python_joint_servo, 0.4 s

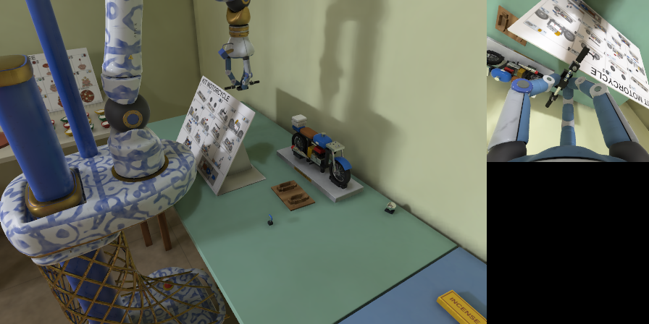R joints -1 6 10 108 -1 66 -77, 434 69 317, 0 0 -100, 1 100 0, 7, tips 0 -22 146, 5 4 146, -6 4 146. Torso joints 573. Base. Camera -49 -832 674, 40 74 -54, 87 -49 -3
arm.servo_j([-0.018, 0.099, 0.181, 1.887, -0.025, 1.155, -1.351])
arm.gripper.move(0.007)
arm.move_thumb(0.000, -0.022, 0.146)
arm.move_index(0.005, 0.004, 0.146)
arm.move_middle(-0.006, 0.004, 0.146)
torso.move(0.573)
base.move(0.000, 0.000, 0.000)

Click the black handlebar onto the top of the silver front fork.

arm.servo_j([0.080, 0.219, 0.112, 1.795, -0.038, 1.124, -1.512])
arm.gripper.move(0.008)
arm.move_thumb(0.000, -0.006, 0.139)
arm.move_index(-0.013, -0.008, 0.132)
arm.move_middle(0.013, -0.007, 0.132)
